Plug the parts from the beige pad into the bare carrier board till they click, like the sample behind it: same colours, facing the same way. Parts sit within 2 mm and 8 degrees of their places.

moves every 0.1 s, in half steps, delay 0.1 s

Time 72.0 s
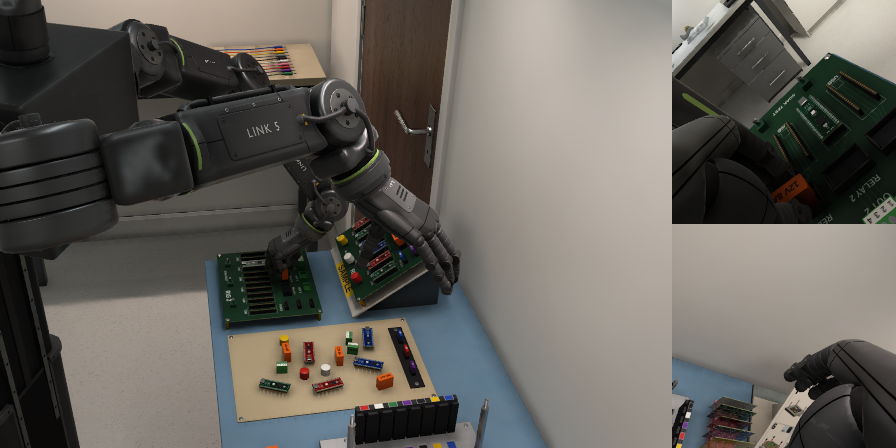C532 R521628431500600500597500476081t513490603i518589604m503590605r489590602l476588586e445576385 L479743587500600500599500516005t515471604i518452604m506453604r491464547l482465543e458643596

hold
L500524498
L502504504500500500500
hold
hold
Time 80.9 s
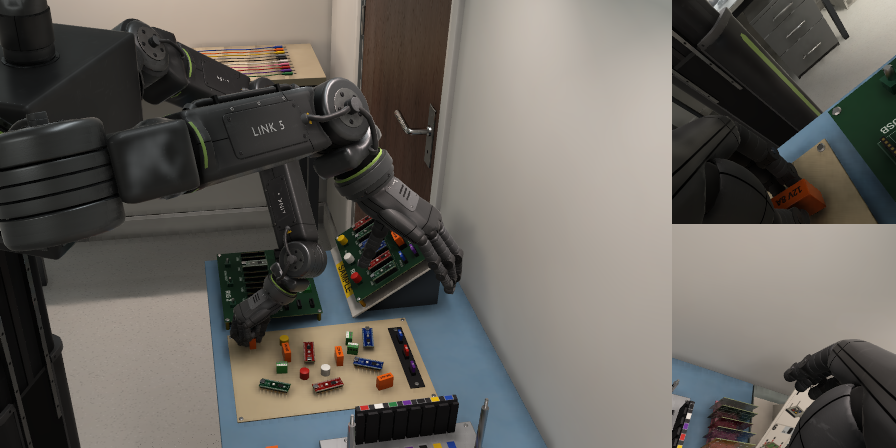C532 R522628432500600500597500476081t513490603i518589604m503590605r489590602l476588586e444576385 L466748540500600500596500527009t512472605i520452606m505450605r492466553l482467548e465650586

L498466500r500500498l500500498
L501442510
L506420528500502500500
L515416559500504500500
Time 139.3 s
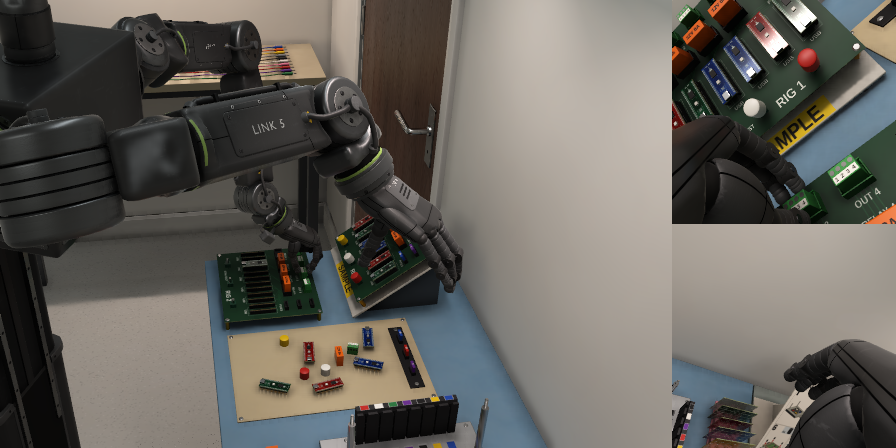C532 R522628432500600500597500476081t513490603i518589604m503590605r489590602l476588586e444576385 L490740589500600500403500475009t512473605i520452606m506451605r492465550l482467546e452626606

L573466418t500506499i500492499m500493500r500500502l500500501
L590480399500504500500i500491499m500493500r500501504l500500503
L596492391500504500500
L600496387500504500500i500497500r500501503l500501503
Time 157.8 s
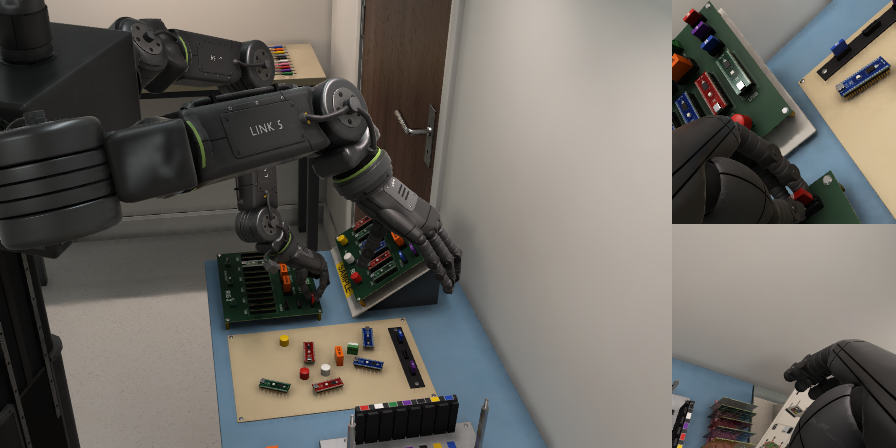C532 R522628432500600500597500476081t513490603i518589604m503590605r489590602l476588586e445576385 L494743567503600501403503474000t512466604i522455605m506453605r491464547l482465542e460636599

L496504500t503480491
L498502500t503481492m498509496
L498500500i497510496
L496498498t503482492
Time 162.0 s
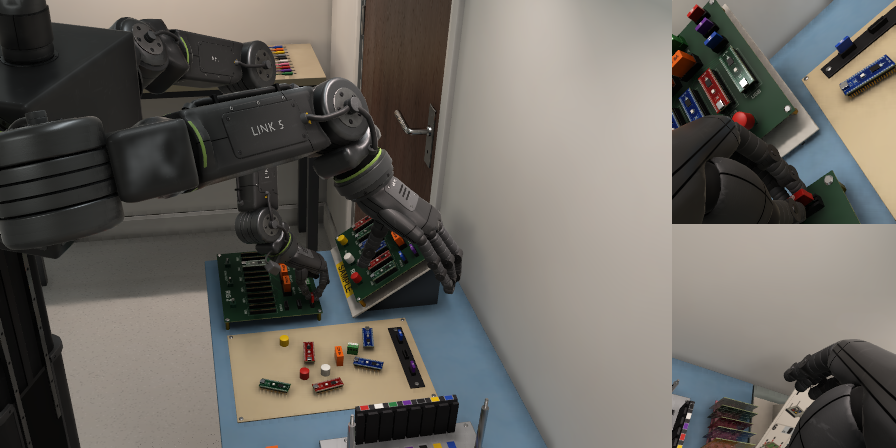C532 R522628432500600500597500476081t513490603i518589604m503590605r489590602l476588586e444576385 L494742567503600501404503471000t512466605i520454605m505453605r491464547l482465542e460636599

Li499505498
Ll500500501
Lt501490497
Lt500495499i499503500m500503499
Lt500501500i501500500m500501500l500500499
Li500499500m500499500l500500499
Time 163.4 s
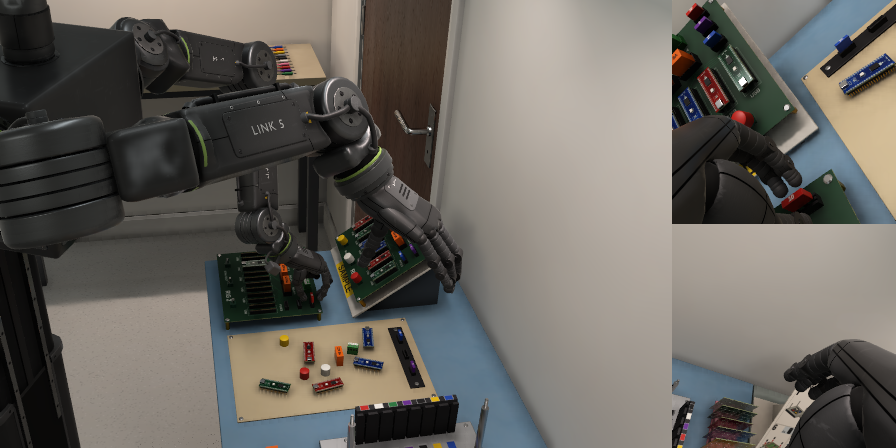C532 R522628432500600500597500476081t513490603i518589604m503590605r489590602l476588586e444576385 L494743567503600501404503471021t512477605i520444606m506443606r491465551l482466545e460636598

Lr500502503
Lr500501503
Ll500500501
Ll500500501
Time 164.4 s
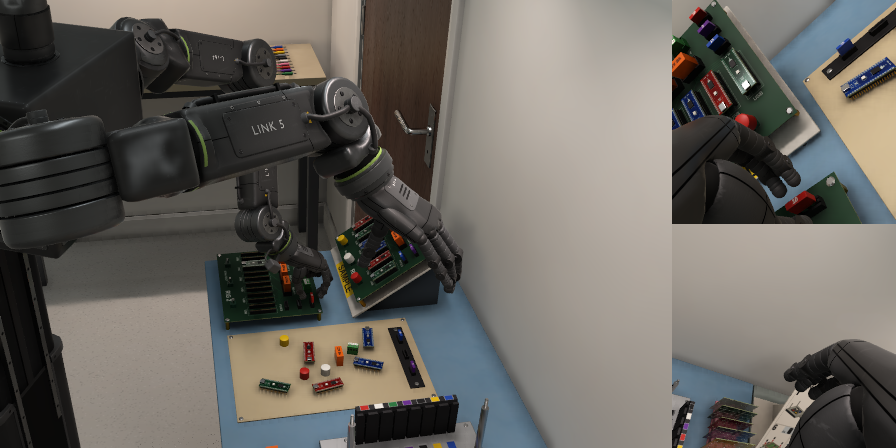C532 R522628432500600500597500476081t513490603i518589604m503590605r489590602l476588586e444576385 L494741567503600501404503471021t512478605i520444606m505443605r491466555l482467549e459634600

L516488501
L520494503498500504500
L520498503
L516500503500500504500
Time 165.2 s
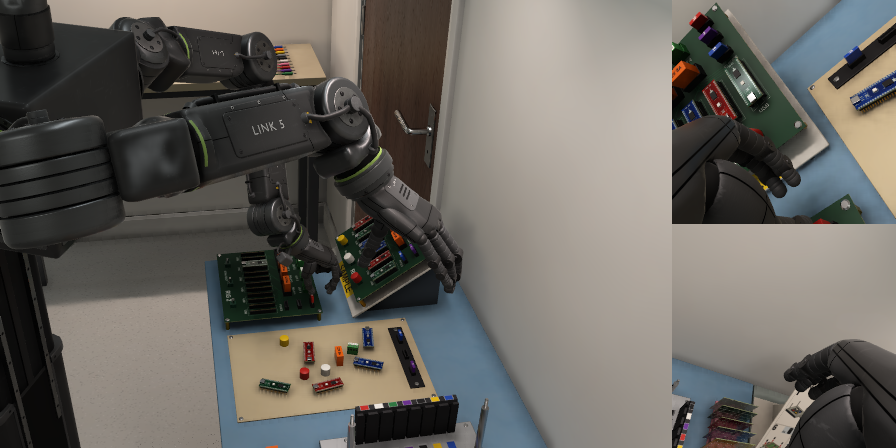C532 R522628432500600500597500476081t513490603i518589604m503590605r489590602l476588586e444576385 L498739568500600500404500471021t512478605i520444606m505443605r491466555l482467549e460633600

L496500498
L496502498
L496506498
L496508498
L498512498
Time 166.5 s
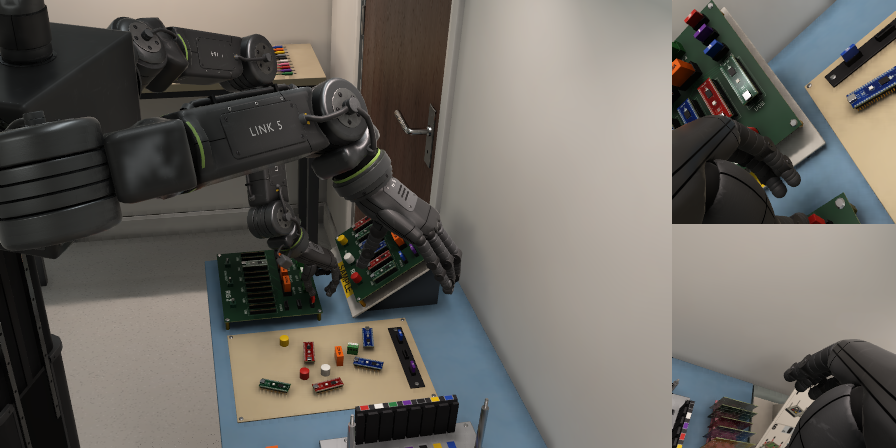C532 R522628432500600500597500476081t513490603i518589604m503590605r489590602l476588586e445576385 L498740567499600500404499471019t511475604i520444606m505443605r491466555l482467549e461634599

L494512502
Lt504507502
L492512502
Lt503506501
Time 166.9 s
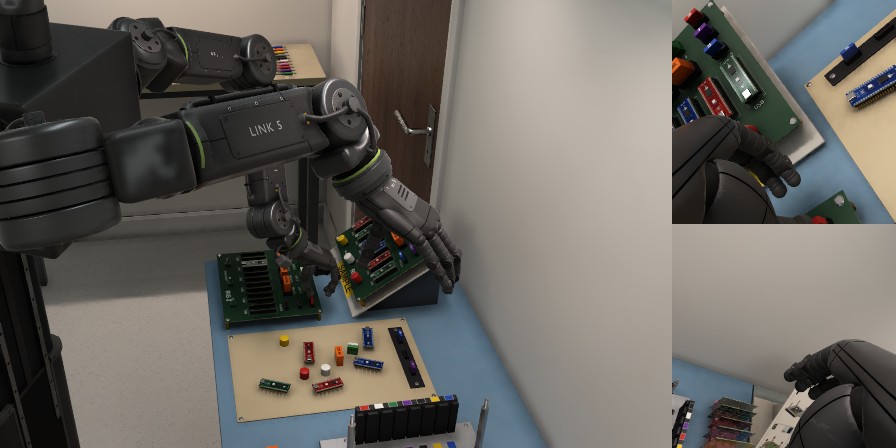C532 R522628432500600500597500476081t513490603i518589604m503590605r489590602l476588586e445576385 L498741567499600500404499471022t514479605i520444606m505443605r491466555l482467549e460634599

L494508504500500498500
Lt500505501
L496508502t500504501
hold
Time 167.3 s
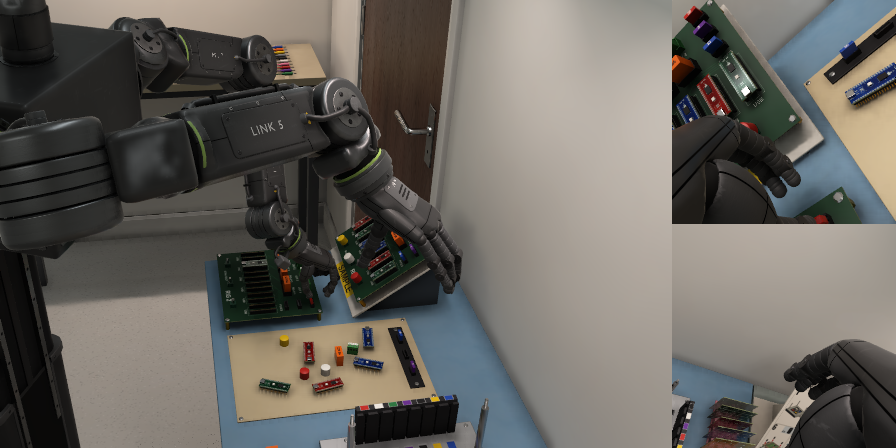C532 R522628432500600500597500476081t513490603i518589604m503590605r489590602l476588586e444576385 L497741568500600500404500471023t515479605i520444606m505443605r491466555l482467549e460634599

Lt499504501
hold
L500506502t498504501
hold
L502508504t498503500
hold
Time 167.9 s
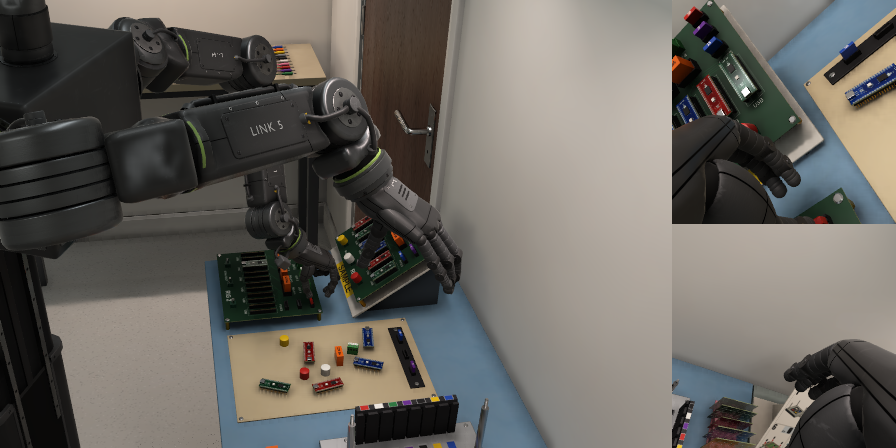C532 R522628432500600500597500476081t513490603i518589604m503590605r489590602l476588586e444576385 L497741568500600500404500471023t514479605i520444606m505443605r491466555l482467549e460634599

Lt498502500
hold
hold
Lt498501501
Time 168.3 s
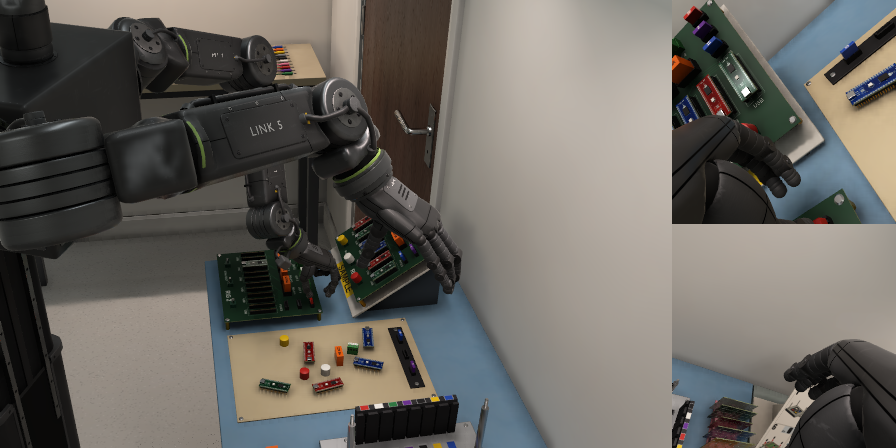C532 R522628432500600500597500476081t513490603i518589604m503590605r489590602l476588586e444576385 L498741568500600500404500471023t513480604i520444606m505443605r491466555l482467549e460634599

hold
L498506502t499500501
hold
Lt500501500
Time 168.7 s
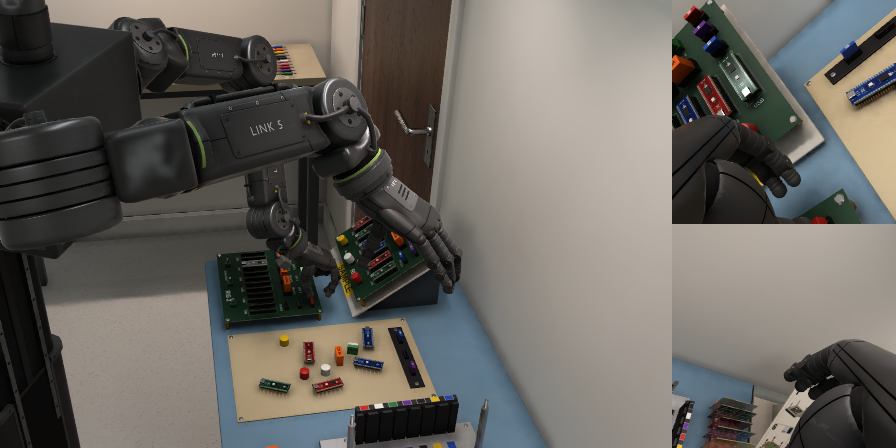C532 R522628432500600500597500476081t513490603i518589604m503590605r489590602l476588586e444576385 L498741568500600500404500471021t512478605i520444606m505443605r491466555l482467549e460634599

hold
hold
hold
L498502502t501497501i500504500m500505500l501501501
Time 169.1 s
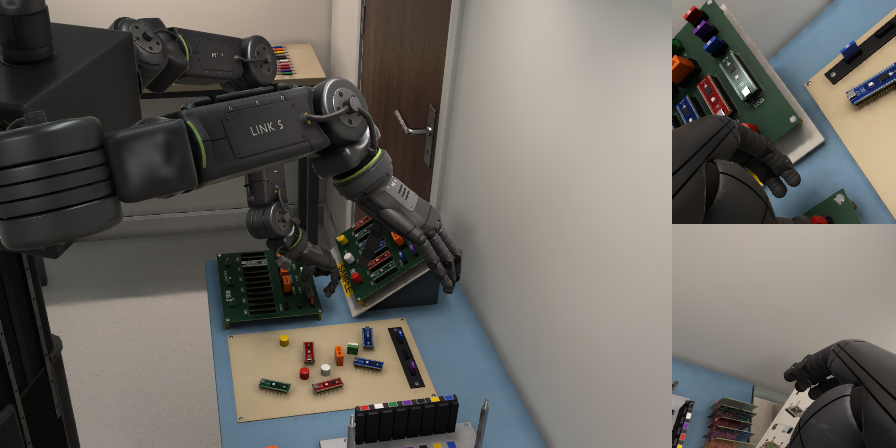C532 R522628432500600500597500476081t513490603i518589604m503590605r489590602l476588586e444576385 L498741568500600500404500471021t512477604i520444606m505443605r491466555l482467549e460634599

L498500500t501497499i500503499m500502499l501501500
L498498500t501496499i500504499m500503499r500500498l501500499
L496498500l500500498
L490498497r500500497l500500498
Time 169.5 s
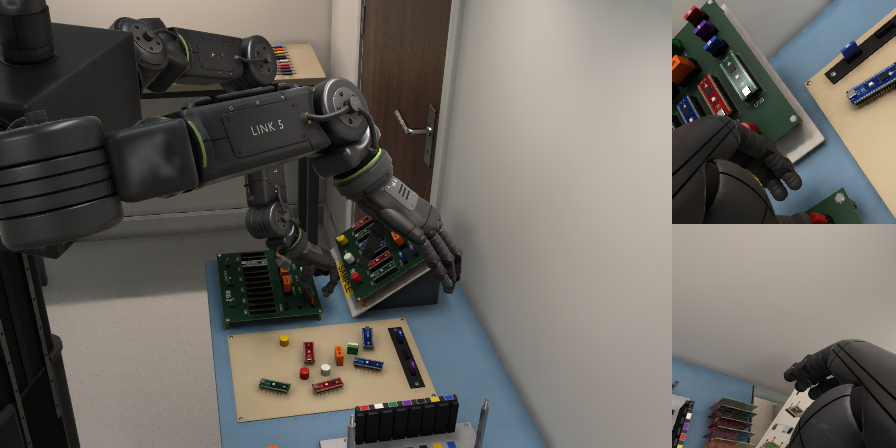C532 R522628432500600500597500476081t513490603i518589604m503590605r489590602l476588586e444576385 L497741568500600500404500471015t513475604i520448605m505447605r492466554l482467549e460634599

L482500493l500500498
L478506491r500500498
L476512491t500499500i500501500r500499498l500499499
hold
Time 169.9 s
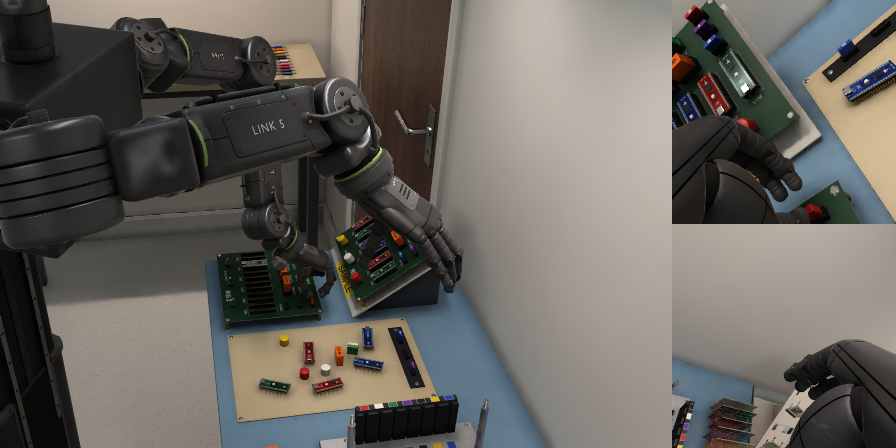C532 R522628432500600500597500476081t513490603i518589604m503590605r489590602l476588586e444576385 L495742567500600500404500471012t513473603i520448605m505447605r492466552l482467547e460635599

hold
L496502498t500499500m500501500
Lt500502501i500499501m500501501r500501505l500501504
Lt500500501i500500501m501500500r500501504l500501503
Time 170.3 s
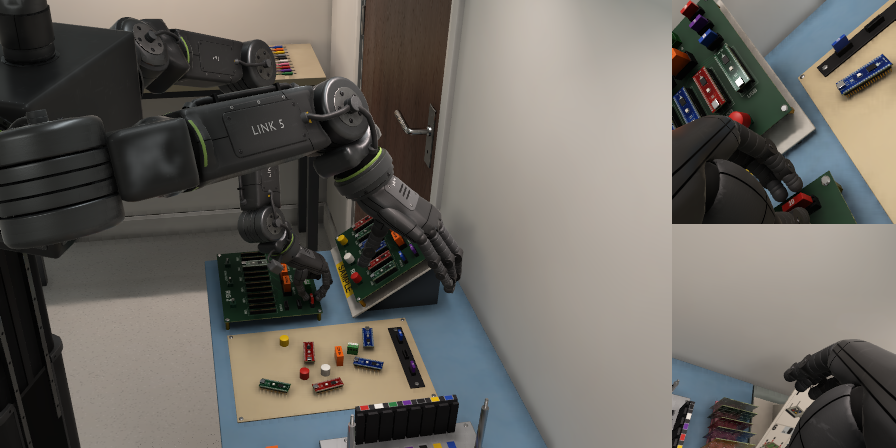C532 R522628432500600500597500476081t513490603i518589604m503590605r489590602l476588586e444576385 L494743567500600500404500471011t513472603i520449605m505447605r492465551l482466547e460636599

Lt500498500i500501500m500501500r500500502l500500501
Lt500497501i500505500m500505500r500500501l501500501
Lt500496501i500506500m500504501
Lm500504500
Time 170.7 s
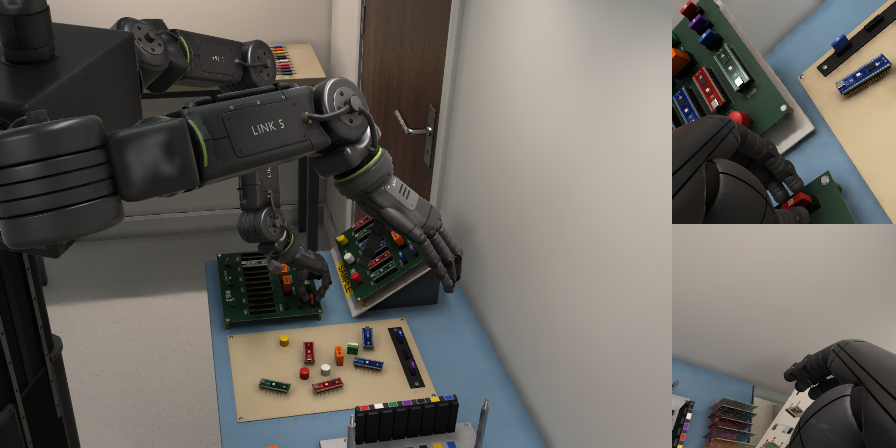C532 R522628432500600500597500476081t513490603i518589604m503590605r489590602l476588586e444576385 L494743567500600500404500471007t513471605i520452606m505451605r492466555l482467550e460636599

Lt500495500i500506500m500505500
Lt500494500i500502500m500506500
Lt500496499i500503499m500501500
Lt500494498i499504498m500501498r500500499l500500499
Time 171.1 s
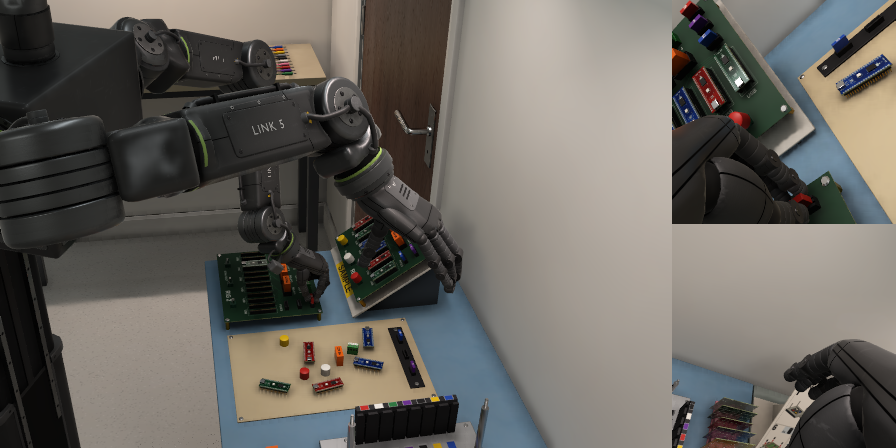C532 R522628432500600500597500476081t513490603i518589604m503590605r489590602l476588586e444576385 L494743567500600500404500471002t513469606i520455606m505453606r492466555l483467550e460636599

L496500500t501493497m500501498r500500498l500500498
Li499502498
Lt501494498r500500497l500500498
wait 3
L496496500r500499499l500499499e508496496
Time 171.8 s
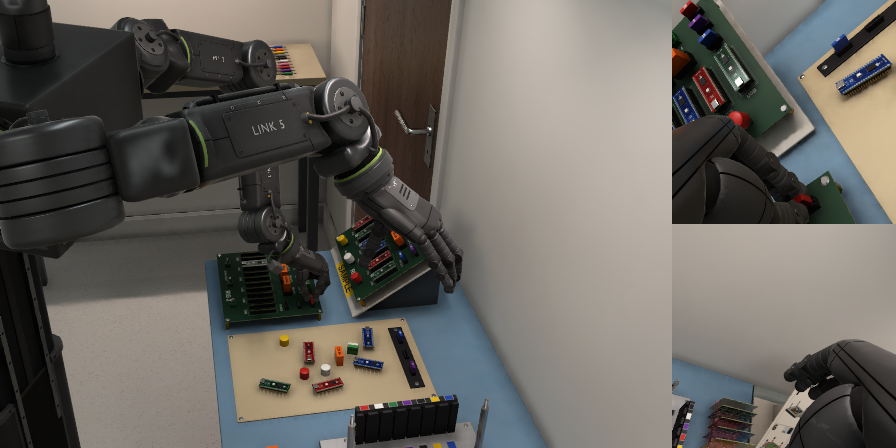C532 R522628432500600500597500476081t513490603i518589604m503590605r489590602l476588586e444576385 L494743567500600500404500471002t513469605i520456606m506453605r492466552l482467547e460636599

L496494500
L496492500
L498492500
hold
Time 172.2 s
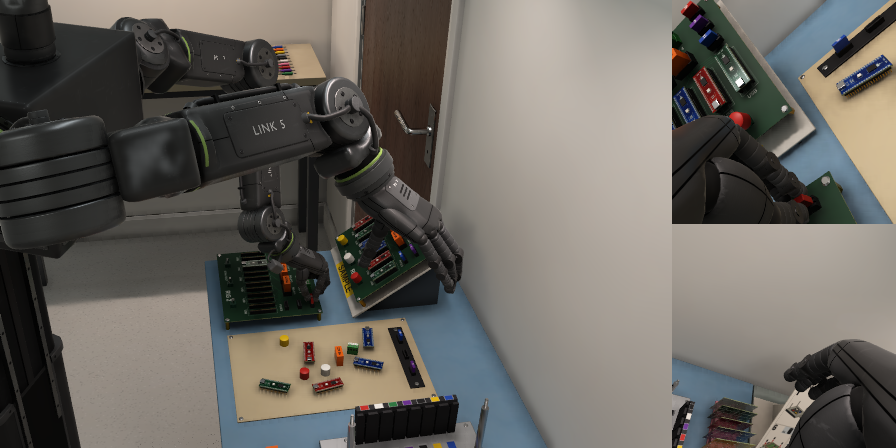C532 R522628432500600500597500476081t513490603i518589604m503590605r489590602l476588586e444576385 L494742567500600500404500471002t513469605i520455606m506453605r492465551l482466546e461635599

hold
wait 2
Lt500495498i500502499
L496498498t500498500i500501500m500501500
L496492498t500501500i500499500m500499500
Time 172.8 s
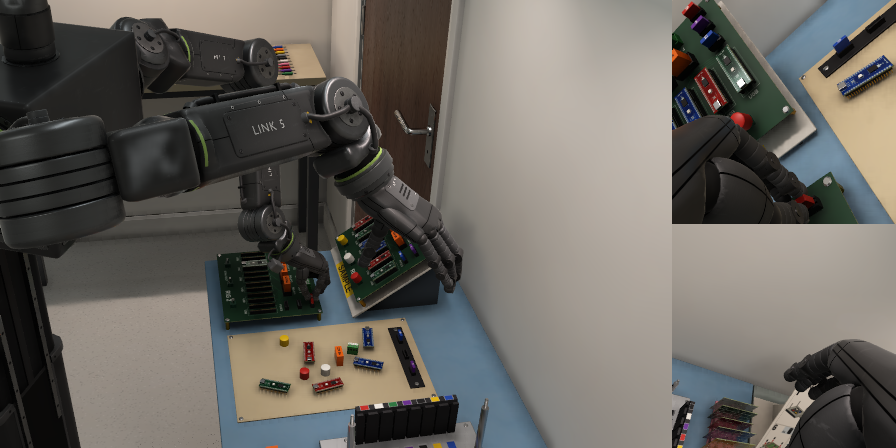C532 R522628432500600500597500476081t513490603i518589604m503590605r489590602l476588586e444576385 L494742567500600500404500471002t513469605i520456606m506453605r492465551l482466546e460635599

L498484496t500501500i499498501m500498500
L509468488t500502500i499498501m500497500
L523458475t500503500i500497501m500497500
L551460453500502500500t500505500i499493500m500494500r500500501l500500501
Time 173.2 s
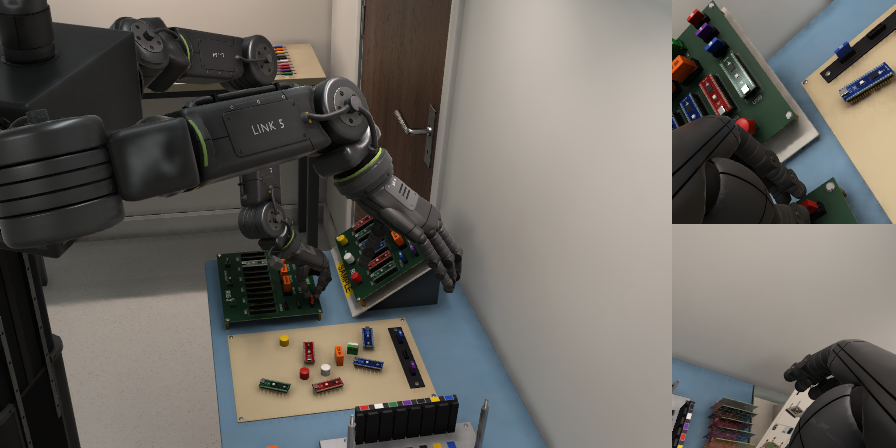C532 R522628432500600500597500476081t513490603i518589604m503590605r489590602l476588586e444576385 L495738565500600500404500471007t513471605i519454607m506450605r492465551l482466546e460633600

L576470428500504500500t500503499i500490500m500496500r500500502
L595482411500506500500i500495499m500499500r500501503
L606490402500506500500i501498499l500500501e570524436
L610494398500506500500i501501499r500500502l500500501e574524424
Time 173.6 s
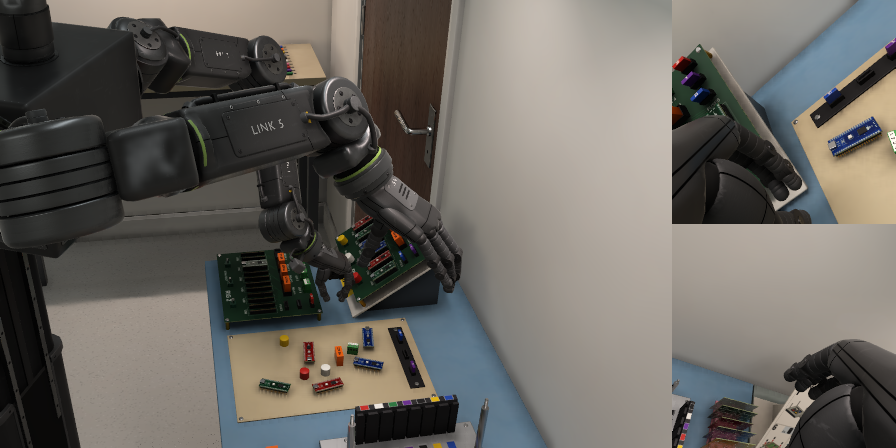C532 R522628432500600500597500476081t513490603i518589604m503590605r489590602l476588586e444576385 L509735553500600500404500474014t513474604i519447606m506447605r492466554l482466547e467635594

L610496396500506500500r500500502l500500501e575524416
L610498396500506498500l500500501e571524408
L608500398500506498500l501501502e565524401
L601508403500506498500e558524399
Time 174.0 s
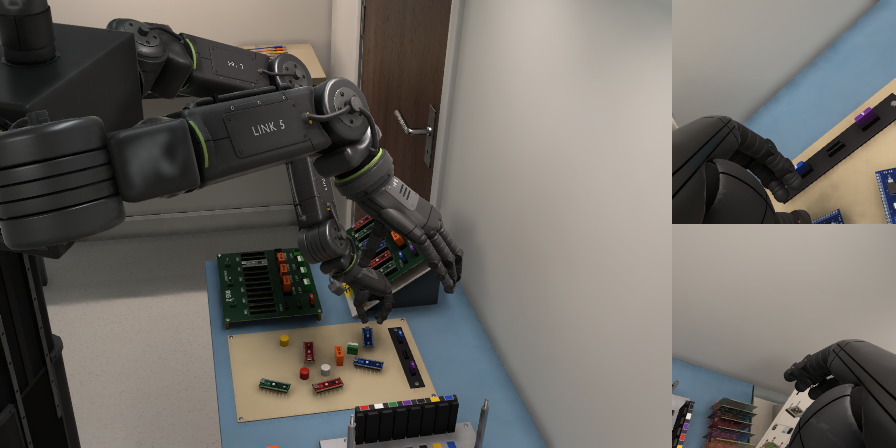C532 R522628432500600500597500476081t513490603i518589604m503590605r489590602l476588586e444576385 L527735537500600500403500477014t513474604i520447606m506448605r492466556l482466549e479639580

L593514415500506498500i500501500
L570526434500506500500
L547530454
L523526475500504498500
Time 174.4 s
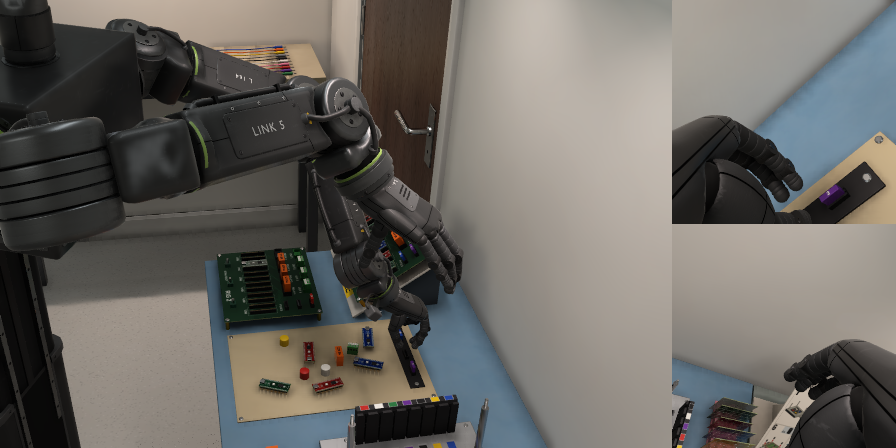C532 R522628432500600500597500476081t513490603i518589604m503590605r489590602l476588586e444576385 L539738526499600500402499480013t513474604i520448606m506448605r492466556l482467550e485642568

hold
hold
hold
hold
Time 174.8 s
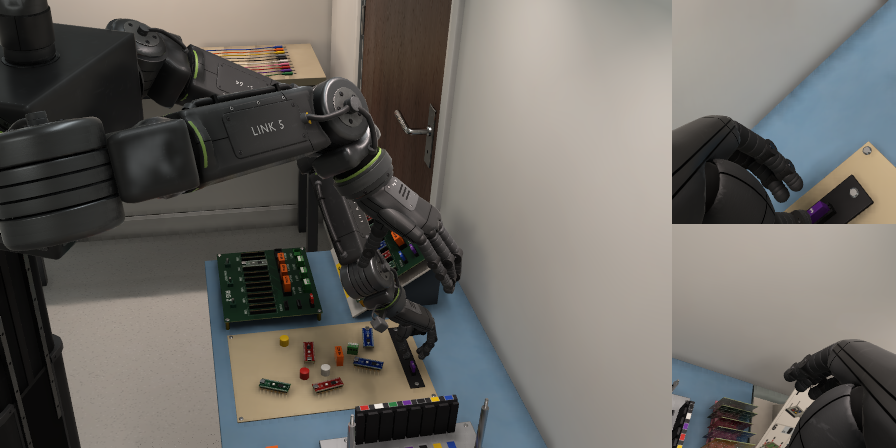C532 R522628432500600500597500476081t513490603i518589604m503590605r489590602l476588586e444576385 L542741524500600500402500481013t513474604i520448606m506448605r492466556l482467550e485645563

hold
L498512500t500499500i500502500m500501500
L498522500t500495499i500504499m499503499r500500498l500500499
L498528500t500499500i500501500m500501500r499500500l499500500
L498526500i500499500l500500501
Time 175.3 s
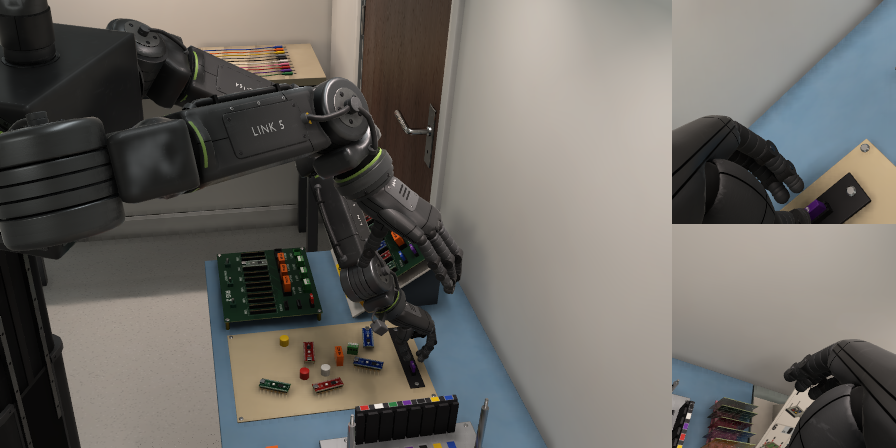C532 R522628432500600500597500476081t513490603i518589604m503590605r489590602l476588586e444576385 L542744524500600500402500481008t513471604i520451605m505450605r492466555l482467549e485647562

L498518500r500500501l500500501
L498510500
hold
hold
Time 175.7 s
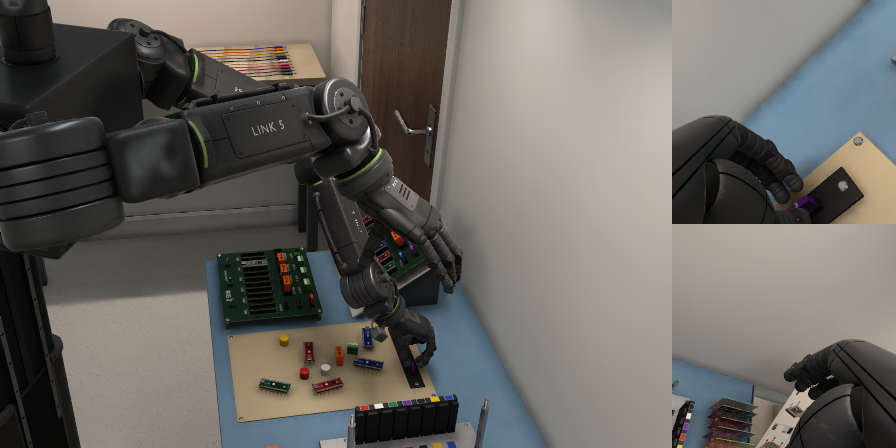C532 R522628432500600500597500476081t513490603i518589604m503590605r489590602l476588586e444576385 L542746524500600500402500481011t513473604i520449605m506449605r492466556l482467550e484649560

hold
Lt500498500i500503500m500503500
Lt500496500i500505500m500505500
Li500506500
Lt500496500i500506500m500505500
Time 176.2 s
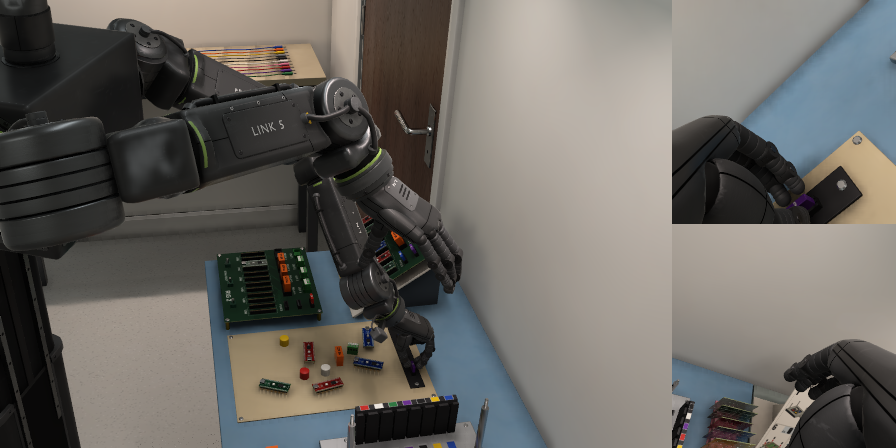C532 R522628432500600500597500476081t513490603i518589604m503590605r489590602l476588586e444576385 L542746524500600500402500481004t513470604i520453606m506453605r492466556l482467550e484649560

Lt500496500i500505500m500505500
Lt500498499i499502499m500501499
L498500502t501493498i499503498m499502498r500500498l500500498
Lt501492497i499503498
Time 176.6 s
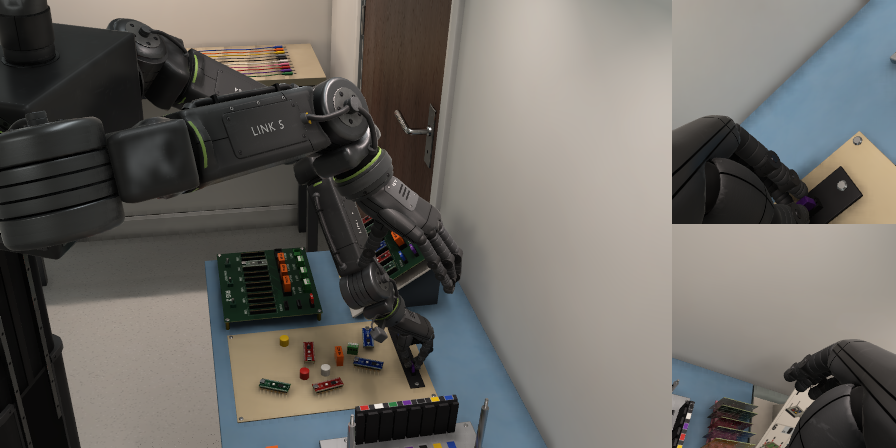C532 R522628432500600500597500476081t513490603i518589604m503590605r489590602l476588586e444576385 L542746524500600500402500481002t513470605i520456606m506455605r492466556l482467550e484649560

L498498502t501490497i500503499m499504499r500500497l501500498
L496494500l501500498
L496492500r500500498
Li499503499r500500498l500500498
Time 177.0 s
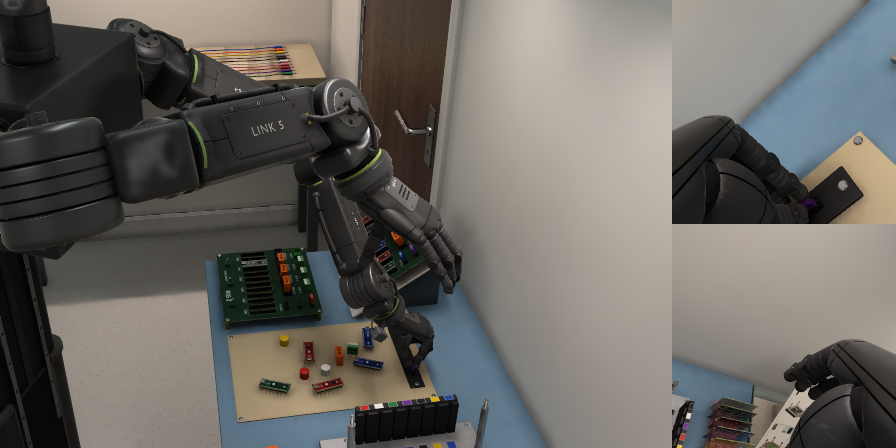C532 R522628432500600500597500476081t513490603i518589604m503590605r489590602l476588586e444576385 L542746524500600500402501481000t513466603i520458605m505457605r492466553l483467547e484648561

Li499503499m500503499r500500498l500500498
L498498500r500500498
Lr500500498l500499498
Lr500499498
Lt501495499
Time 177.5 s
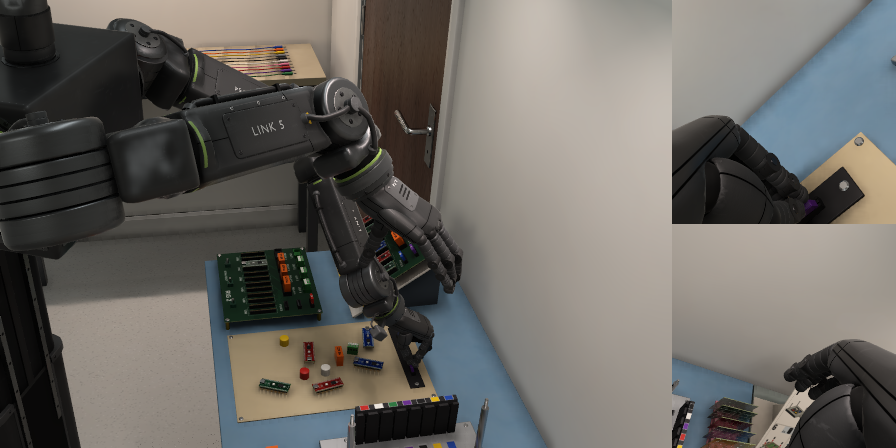C532 R522628432500600500597500476081t513490603i518589604m503590605r489590602l476588586e444576385 L542745524500600500402500481000t513465603i520459605m505459605r492466550l482466545e484648561

Lt501498500i500499500m500499500r500500501l500500501
Lt500505500i501491501m500493500r500500503l501502502
Lt500509501i501489501m500489501l500501505
Li501488501r500500502
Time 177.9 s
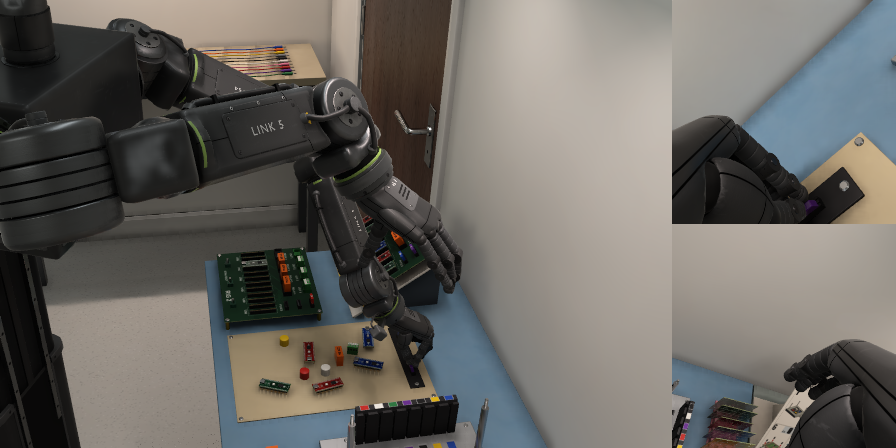C532 R522628432500600500597500476081t513490603i518589604m503590605r489590602l476588586e444576385 L542745524500600500402500481002t513469604i520454607m505453605r492466552l482467547e484648561

Li500490500r500500502
Li500496499
Lr500500502l500500501
hold
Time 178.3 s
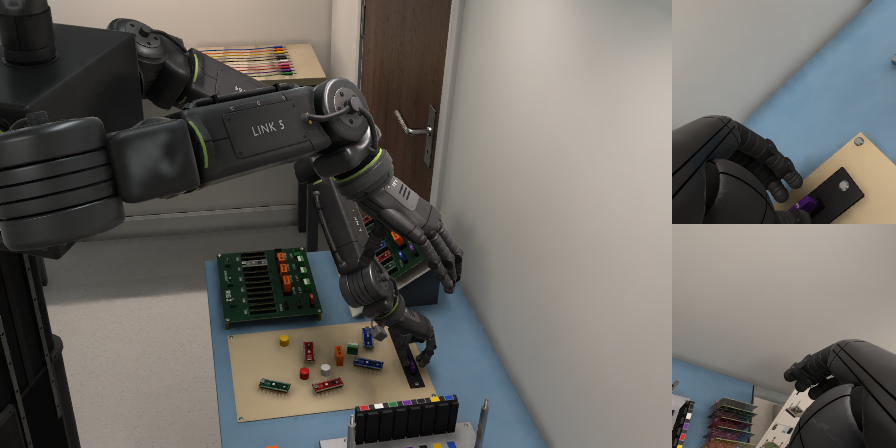C532 R522628432500600500597500476081t513490603i518589604m503590605r489590602l476588586e444576385 L542745524500600500402500481014t513474605i520447606m505447606r492466555l482467550e484648561

Lr500500502
hold
hold
L496502500t500498500i500502500m500501500
L496508502498502502500
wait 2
